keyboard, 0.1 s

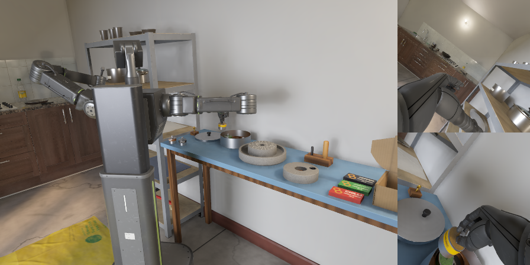R 126 413 1632, 6 94 32, 18 -33 93, 6, tips 12 30 104, 20 47 105, 5 51 105, -8 36 47, -18 35 43. L -624 132 1721, 21 15 97, 97 6 -22, 81, tips 13 10 103, 18 -89 104, 3 -89 105, -11 -90 102, -24 -88 86. Base. Camera 556, -1 28 96, 100 5 0

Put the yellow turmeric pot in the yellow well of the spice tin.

R> d15 f2 s6 e2 x6 thumb 1 2 -1
